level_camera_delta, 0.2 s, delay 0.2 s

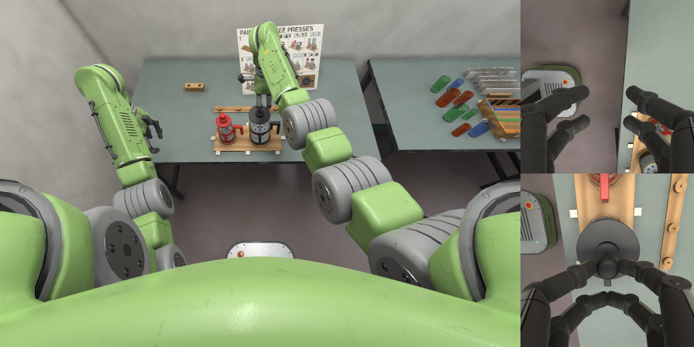R 14 624 575, 0 100 1, -1 -1 100, 17, tips 19 -15 145, 18 18 146, -18 4 141, -18 -5 140. L -376 606 387, 0 100 -1, -1 1 100, 38, tips 19 27 147, 18 -27 146, -18 -27 146, -18 27 147. Base. Head 0 66. Camera 865, 0 91 40, 100 0 0

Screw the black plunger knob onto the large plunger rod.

R500528500500500500485t499537477i501447454m500462468r500538469 L500499500500500500501i500500500m500500500r500500500 B500500500 E500500
